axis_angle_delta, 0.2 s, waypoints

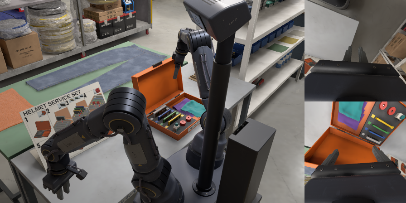R 485 -477 262, 18 5 -98, -48 88 -5, 107. L 296 404 182, 9 3 -100, -25 97 0, 20. Base. Camera -364 670 976, 56 -62 -54, -74 -67 0

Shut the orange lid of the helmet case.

right position: 0.9 1.0 2.3; rotation: 0.10 -0.11 -0.99 9.6
left position: 0.0 0.0 0.0; rotation: -0.99 0.10 -0.04 0.1
base: 0.0 0.0 0.0
